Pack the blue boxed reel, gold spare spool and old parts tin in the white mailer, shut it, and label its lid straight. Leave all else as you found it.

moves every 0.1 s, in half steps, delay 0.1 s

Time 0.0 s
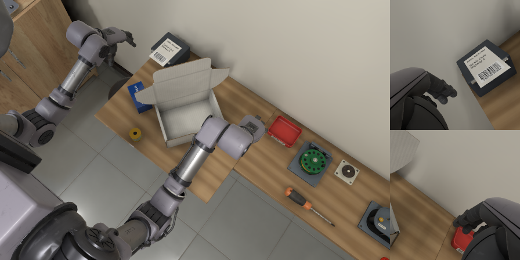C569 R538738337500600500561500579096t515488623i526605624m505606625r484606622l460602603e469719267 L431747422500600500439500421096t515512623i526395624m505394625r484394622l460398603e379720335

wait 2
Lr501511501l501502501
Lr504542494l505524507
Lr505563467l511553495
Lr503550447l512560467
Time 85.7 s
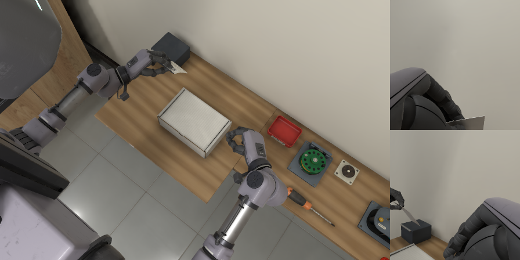C569 R526728334449572546523459589000t515541624i521551625m505549625r488541561l473539555e493707229 L478729393585550517465578448000t516458623i521447625m505446624r488457555l472460551e377708313

R452538589520490486500 L545526412505498493500t501492498i499508497
R453538591520490486500t501504499 L547526409502498492500t501490497i499509497m500505498
R455538588517492486500 L546526414502498492500t501492497i499508497m500504498
R456536585517492486500 L545526417504498491500t501490496i499509496m500505497
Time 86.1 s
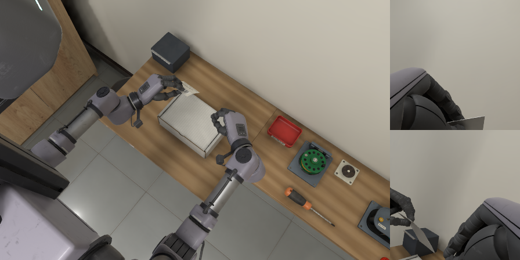C569 R515737353452570553512446583000t515541624i521551625m505549625r488541561l473539555e486706247 L488735374587544521471581450000t515458623i521447625m505446624r488457555l472460551e385710298

R463528569515494489500 L534520435503498494500
R474520547509496492500 L523514455502500496500t502489496i499509496m500506497
R486512524504498495500t500503499 L512508477t501491497i499508497m500504498
Lt501494498i499507497m500503499
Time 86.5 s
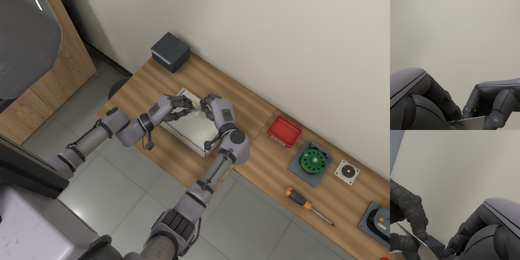C569 R507743368454568558503437577000t515541624i521551625m505549625r488541561l473539555e485702261 L496739360589539524476584451000t515458623i521447625m505446624r488457555l472460551e391709290

R502500499500500500500 L500500500
hold
R502500499 L501502502
L505514504499504498500
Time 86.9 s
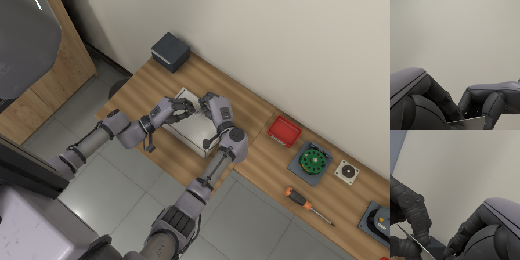C569 R506744370454568558502436577000t515541624i521551625m505549625r488541561l473539555e486702262 L496739359589539523476584451000t515458623i521448625m505446624r488457555l472460551e391709290

L507526508499508498500
Rt501504499 L503526505
L496522498
L491524489501502502500
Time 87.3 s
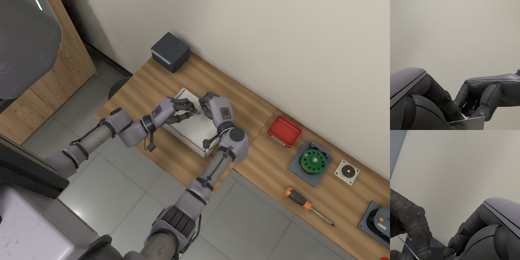C569 R506744370455568558502436577000t515541624i521551625m505549625r488541561l473539555e486702262 L497743360590538520475584452000t515458623i521448625m505446624r488457555l472460551e392709295

L489522485
Rt500503499 L488524486500500500500
R500504500 L488526486
R499520498 L491526489
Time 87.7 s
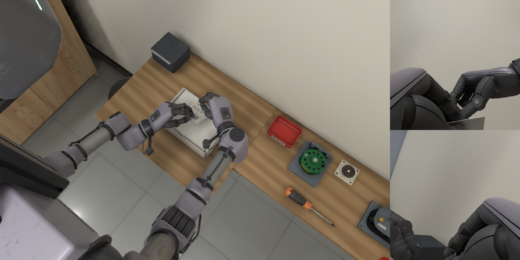C569 R506744370454568558502436577000t515541624i521551625m505549625r488541561l473539555e486702262 L495747358590539520474584453000t515458623i521448625m505446624r488457555l472460551e391709296

R501538497 L492526491
R500550496 L493526492
R498548497 L493526492
R498542497
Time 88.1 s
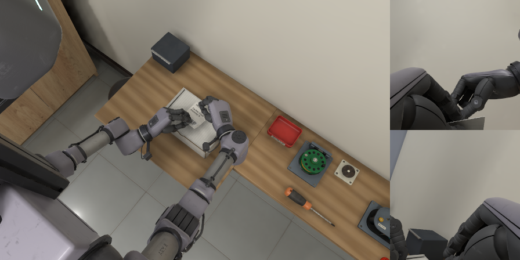C569 R506751369454568558502436577000t515541624i521551625m505549625r488541561l473539555e489701263 L493754355590539520474584452000t515458623i521448625m505446624r488457555l472460551e391709297

R500532500t501504499
R502528499
R500522500 L500502500t501495498i500505498m500502498
R500514500 Lt500498500i500502500m500501500
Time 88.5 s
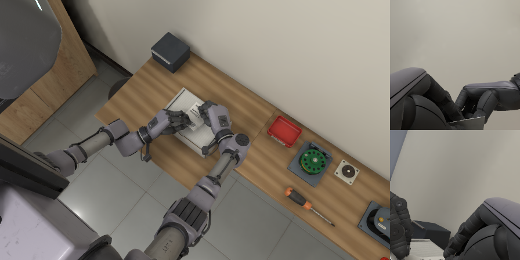C569 R506758369454568558502436577000t515541624i521551625m505549625r488541561l473539555e494698266 L493756355590539520474584452000t515458623i521448625m505446624r488457555l472460551e392709298

R499510498500500500500t500508497i499493498m500496498 Lt500501500i500499500m500499500
Rt500504498i499493498
Rm500495499 Lt500501500m500499500
Lt500501500i500499500m500498500
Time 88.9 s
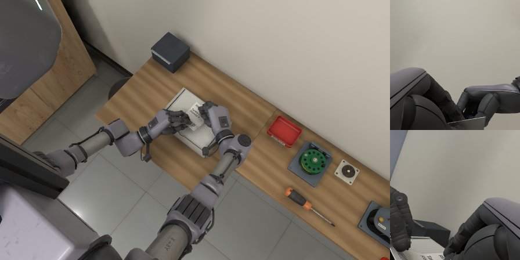C569 R506759369454567559502435576000t516543623i521552626m505550625r488541561l473539555e495697268 L493756355590539520474584452000t515459623i521446625m505445624r488457555l472460551e392709299

Lt500503500i500497500m500497500
Rr500500501 Lt500509500i501492500m500493500r500501503l500501502
Lt500515500i501489500m500490500r500503506l500501504
Lt500518500i501488501m500489501r500502507l500501504
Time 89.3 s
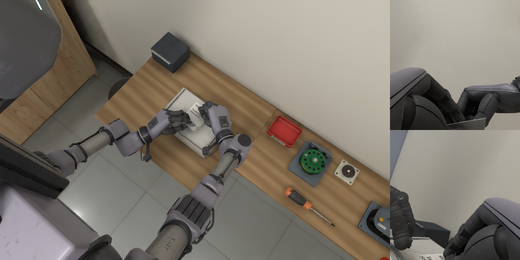C569 R506759369454567559502435576000t516542623i521552626m505549625r488541561l473539555e495697268 L493756355590539520474584452003t515461623i521445625m505443624r488457555l472460551e392709299

Rl500500501 Lt501516500r500502506l500501505
Lt502511500r500500504
R496508498 Lr500500503l500501503
R495500496 Lt502506501i500499500l500501502
